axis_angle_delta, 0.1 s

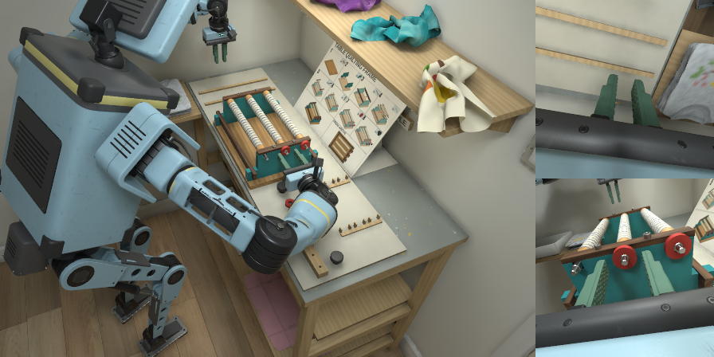R 473 -310 119, 34 94 0, 94 -34 0, 44. L 625 198 171, 0 1 -100, -94 34 1, 20. Base. Camera -256 -940 992, 50 49 -71, 72 -69 3

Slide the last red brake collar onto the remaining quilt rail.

right position: -1.0 -1.9 -0.6; rotation: -0.94 0.33 0.01 6.5
left position: 0.0 0.0 0.0
base: 0.0 0.0 0.0
